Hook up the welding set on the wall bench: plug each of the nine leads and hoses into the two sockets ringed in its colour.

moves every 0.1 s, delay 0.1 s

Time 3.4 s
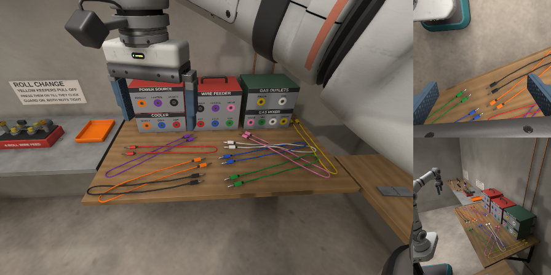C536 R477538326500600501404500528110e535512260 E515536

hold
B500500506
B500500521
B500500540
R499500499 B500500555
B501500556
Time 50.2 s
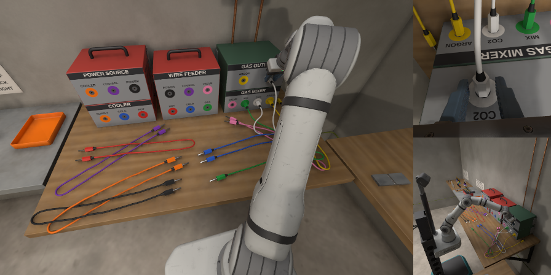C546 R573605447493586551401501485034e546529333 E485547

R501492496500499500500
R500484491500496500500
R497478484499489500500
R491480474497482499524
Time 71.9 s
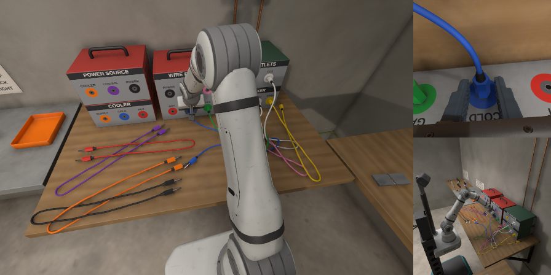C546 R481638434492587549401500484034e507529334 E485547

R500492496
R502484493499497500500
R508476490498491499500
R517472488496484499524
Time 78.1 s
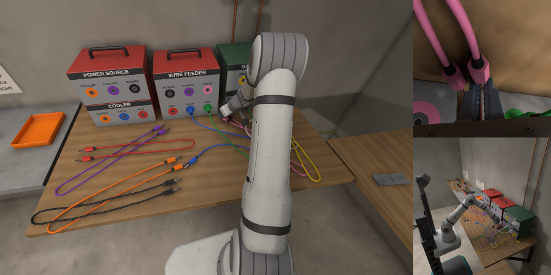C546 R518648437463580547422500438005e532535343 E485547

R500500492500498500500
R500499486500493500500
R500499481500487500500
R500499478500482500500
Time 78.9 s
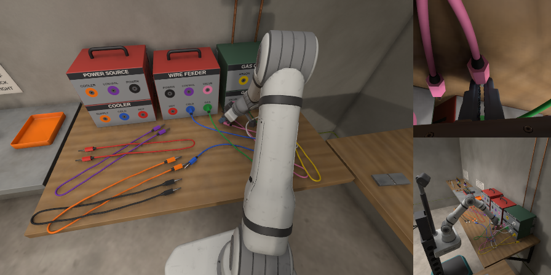C546 R518648425451580534444500417005e536533341 E485547

R500499497
hold
hold
hold
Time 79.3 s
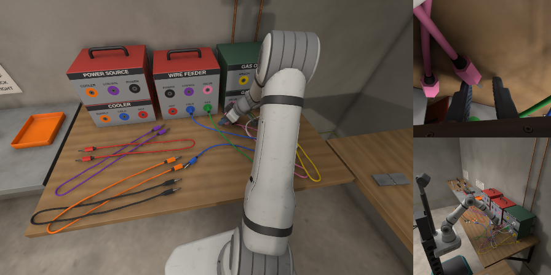C546 R518648424449580531448500415036e536534341 E485547

hold
hold
hold
R502501499
R505501497
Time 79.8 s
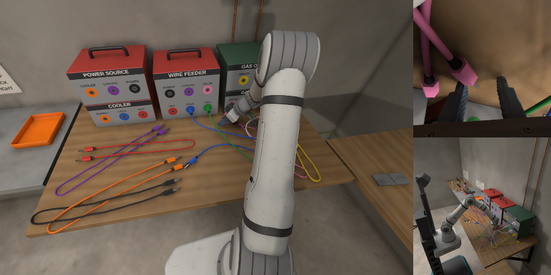C546 R518648424449580531448500415036e536534341 E485547

R510501494
R513500492
R515500491
R515500491
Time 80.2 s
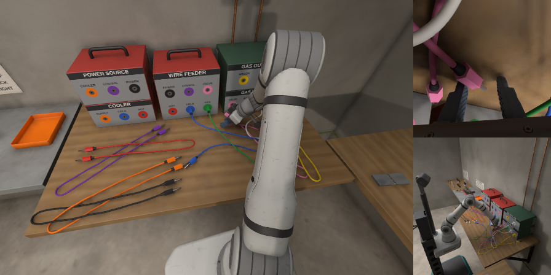C546 R523648421449580531448500415036e538533340 E485547

R512500493
R509500495
hold
hold
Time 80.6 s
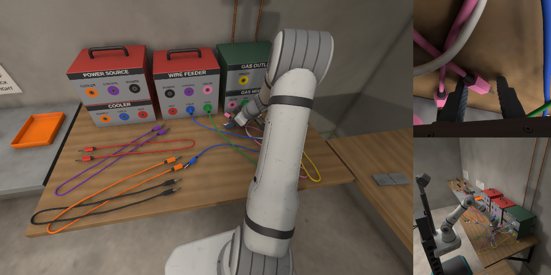C546 R526648419449580531448500415036e540532339 E485547

hold
R501500500500497500500
R502500500500492500500
R504500499500486500500
R505499499500483500500
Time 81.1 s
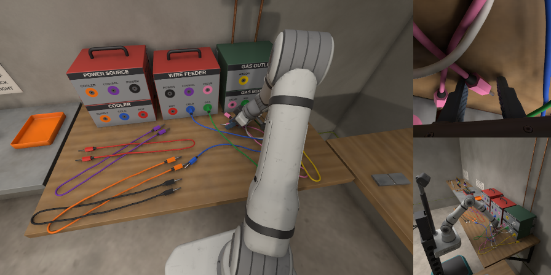C546 R527648419447580527454500411036e541534340 E485547

R505499499501485500500
R504500500500489500500
R502500500500494500500
hold
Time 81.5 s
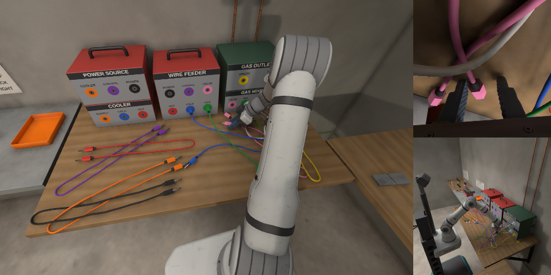C546 R528648419443580517472500404036e543537343 E485547

hold
hold
hold
R494499505
R490499509
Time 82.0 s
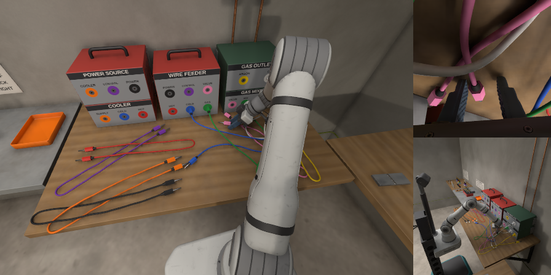C546 R528648419443580517472500404036e543537343 E485547

R491500508
hold
R500499501
hold
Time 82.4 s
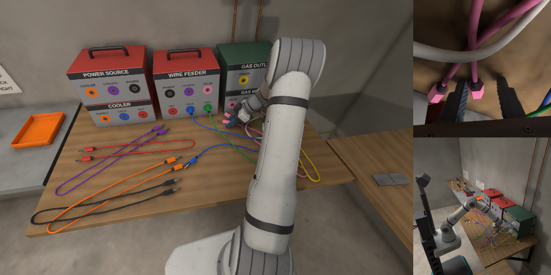C546 R526648421443580517472500404036e542538344 E485547

hold
R500500499500499500465
hold
R500500500500500500500
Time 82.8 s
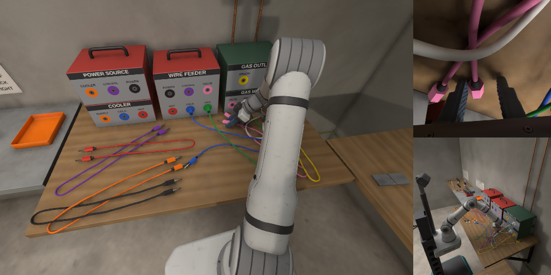C546 R526648421443580516472500404033e542538344 E485547

hold
hold
hold
hold
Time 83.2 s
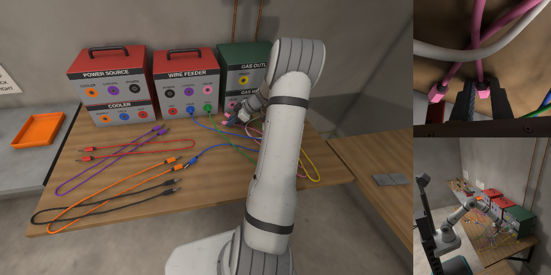C546 R526648421443581516472500404018e542538344 E485547

hold
R502494499500501500500
R504487499500503500500
R507475499501509500500
R507467500501516501500
R503460500501523501500
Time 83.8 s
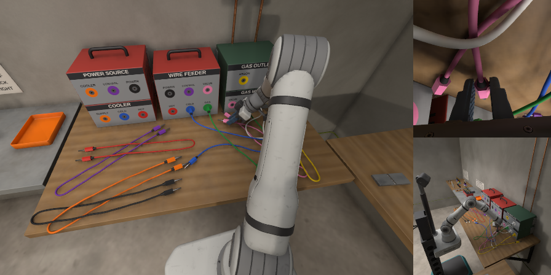C546 R528640421445580524461501408018e541532338 E485547

R496459499500527501500
R483463496500529501500
R473469493501529502500
R466473491501529501500
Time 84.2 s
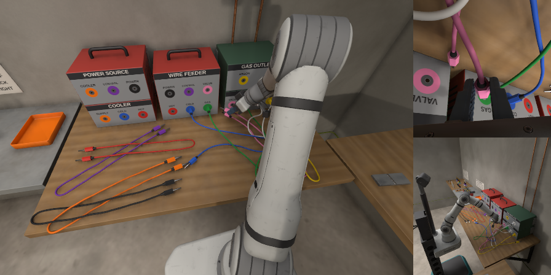C546 R524627421455579541433500426018e533520322 E485547

R465475490501529501500
R468478491501527501500
R473482493501524501500
R479485498500520500500
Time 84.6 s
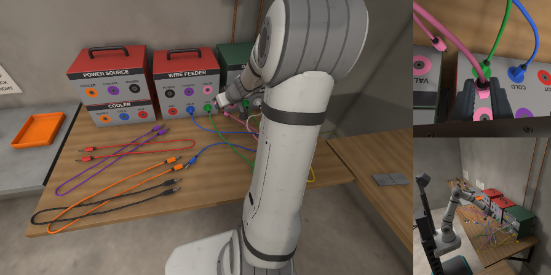C546 R511617418473577557410501457018e524514309 E485547

R486490503500516500500
R492494508501512501500
R495497510500511501500
R496497511500509501500
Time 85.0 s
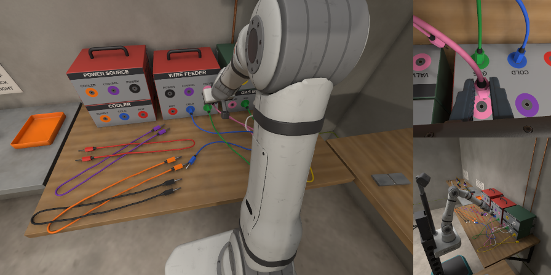C546 R505613420486577563402501478018e521513307 E485547

R496498512501506500500
R499500511
R500500506500502500500
hold
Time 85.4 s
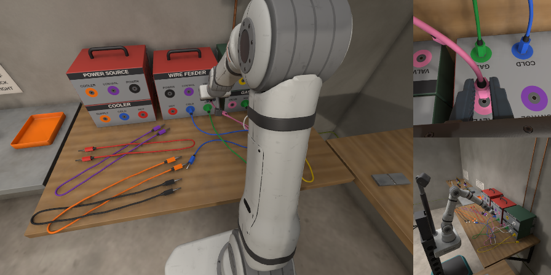C546 R504613424490576564401501483018e520514310 E485547

hold
hold
R498500507
R497500513
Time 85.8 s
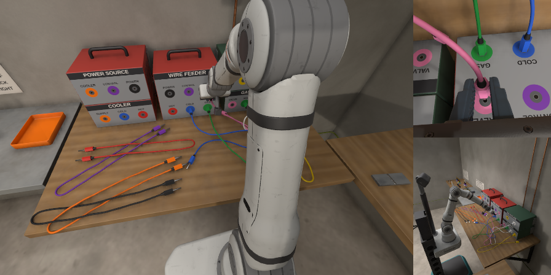C546 R504613425490576564401501484018e520515311 E485547

R496500518
R497499517
R497499517
R497499517
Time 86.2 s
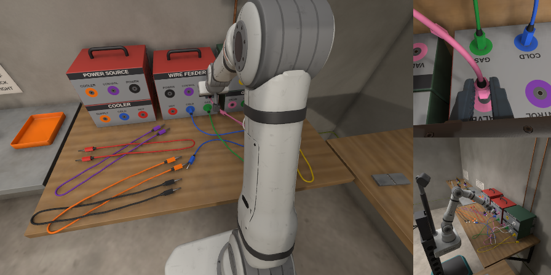C546 R503613430490577563401501484018e519517316 E485547

R496499520
R496499521
R496499518
hold
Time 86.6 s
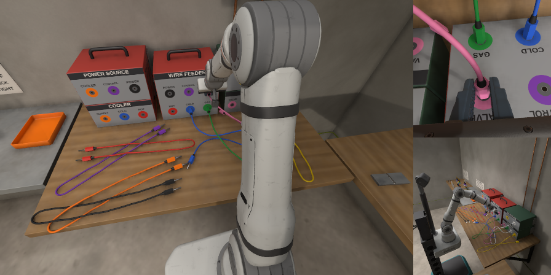C546 R502613436490578562401501484018e518518320 E485547

R498500511
hold
hold
R499499505
R500499499
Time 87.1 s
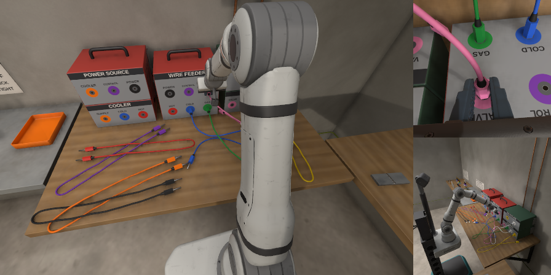C546 R502613435490578562401501484018e518518319 E485547

R500499498
hold
hold
R500499498500501500516
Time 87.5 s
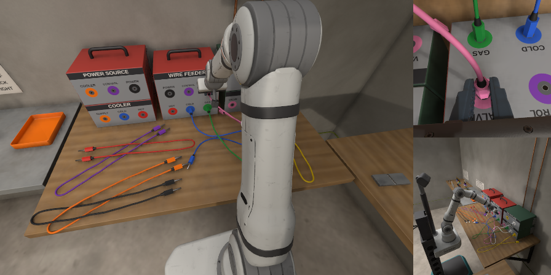C546 R502613435490576564401501484018e519518318 E485547

hold
hold
hold
hold
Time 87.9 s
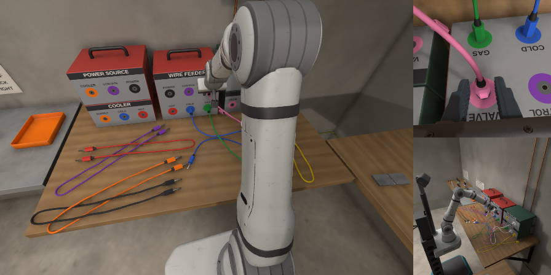C546 R502613434491576564401501485034e519518318 E485547

hold
R501499499
R501494497500499500500
R502488494498497500500
R508484490494494499500
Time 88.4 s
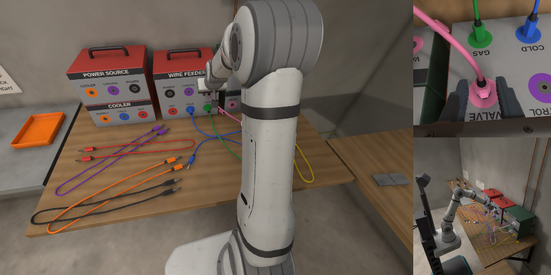C546 R503610433490577563401501483034e519517316 E485547

R516487489490490498508
R531503494486487496500
R543520500484484495500
R550534504484484494500
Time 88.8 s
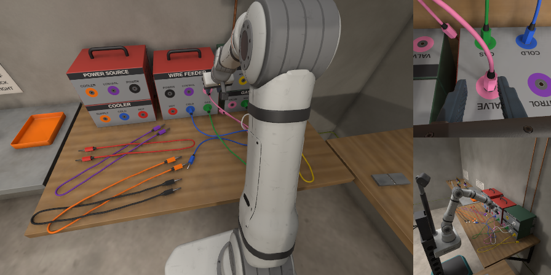C546 R511609430485586549405501470042e524518319 E485547

R548536504485484493500
R535532502489488494500
R521524502492492496500
R509514500496496497500
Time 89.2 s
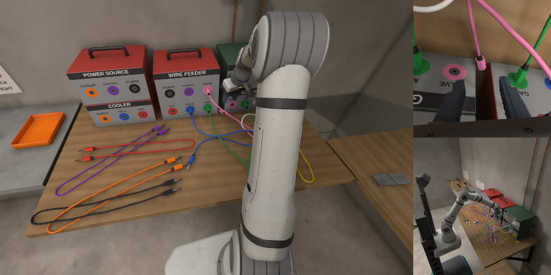C546 R528623431484594529412500452042e530525331 E485547

hold
hold
hold
hold
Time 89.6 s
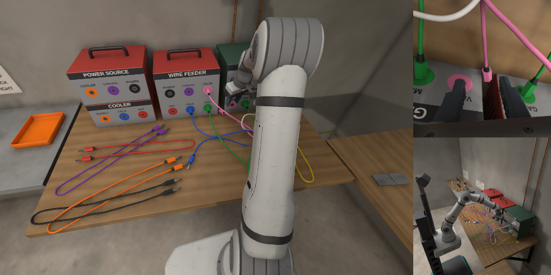C546 R529625431485595527413501450042e530526332 E485547

R498510500502500502474
R496522500505500504500
R493537502509500506500
R491543505512500507500
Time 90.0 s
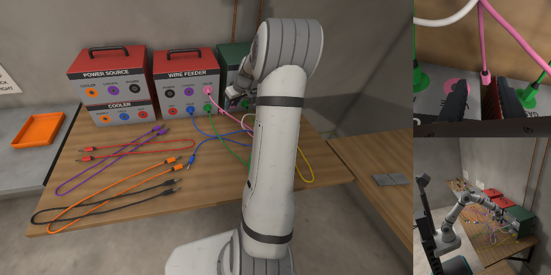C546 R528633432481593533414500450027e531527334 E485547

R491540507511500506500
R493532510508500504500
R494521509
R496515506
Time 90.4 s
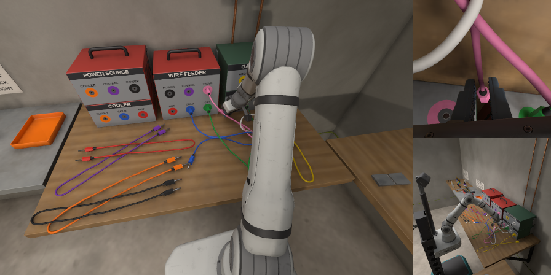C546 R525647435476587543414501450016e531532340 E485547

R498507504
R499502502
hold
hold
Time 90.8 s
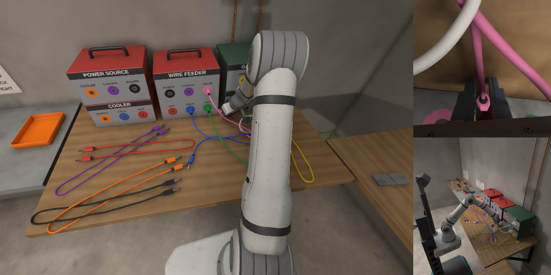C546 R524648436475587543414500449016e531533342 E485547

hold
R500500500500501500484
hold
hold
hold
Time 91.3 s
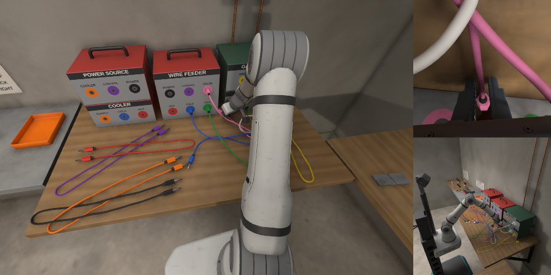C546 R524648436476587543413500450005e531533342 E485547

hold
hold
hold
hold
R502500497
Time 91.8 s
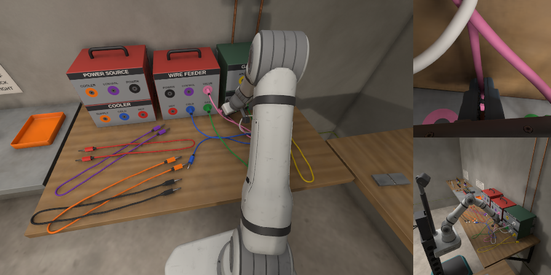C546 R524648436476587543413500450005e531533342 E485547

R505499493500499500500
R509499486
R513499478
R514500476
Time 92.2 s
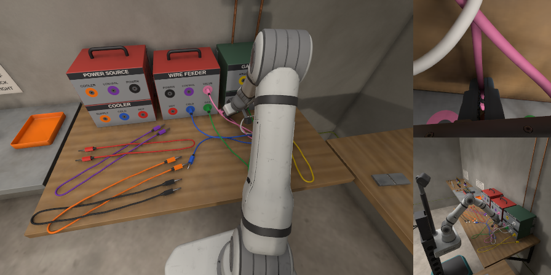C546 R527648430475587543414500449005e533531339 E485547

R512500480
R507501488500500500529
hold
R501499498
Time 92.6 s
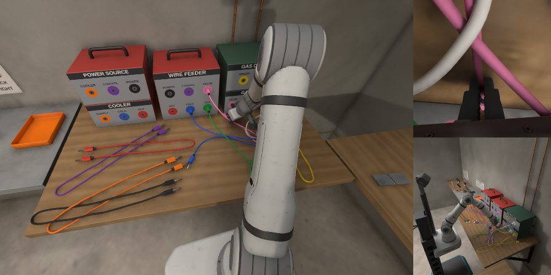C546 R530648425475587543414500449017e534529336 E485547

hold
hold
hold
hold
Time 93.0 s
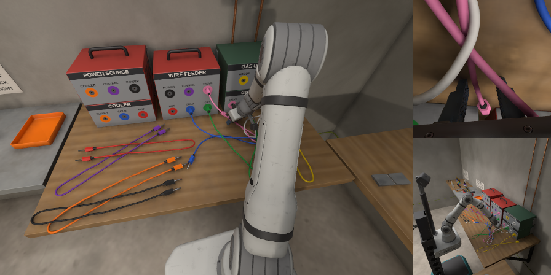C546 R530648425475587543414500449034e534529336 E485547

hold
R499500501
R498501504
R496501508
R493501512
R491500514
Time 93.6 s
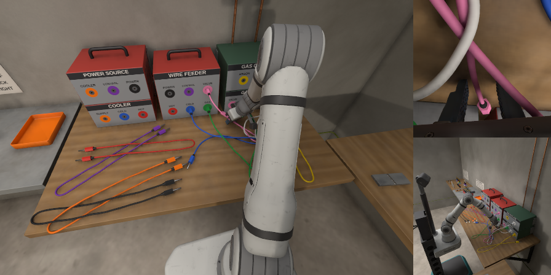C546 R529648428475587543414500449034e534530337 E485547

R490500514
R492499513
R494499510
R497500507
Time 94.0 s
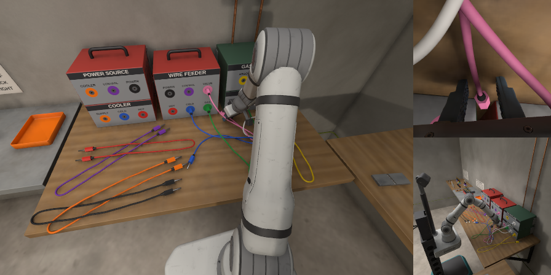C546 R526648433475587543414500449034e532532340 E485547

hold
hold
hold
R498499502501502500497
R497499505502504501500
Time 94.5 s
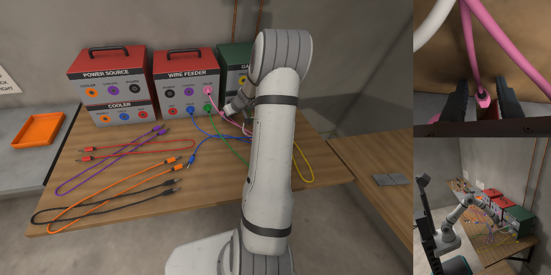C546 R526648434475587543414500449034e532533341 E485547

R494499509503507501500
R493499512504509502500
R493499511504509502500
R496499508503507501500
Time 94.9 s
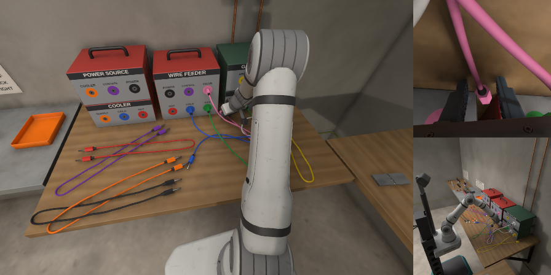C546 R523648438478584550409500459031e530533341 E485547

R498499504
hold
hold
hold
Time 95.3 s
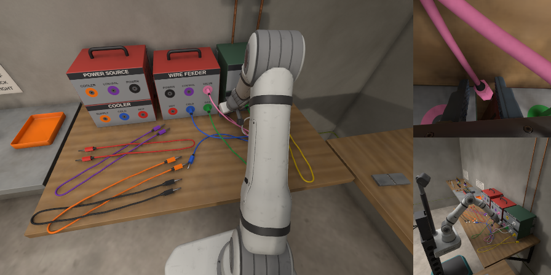C546 R523648439480583551407501462031e529533342 E485547

hold
hold
R500500500500500500469
hold
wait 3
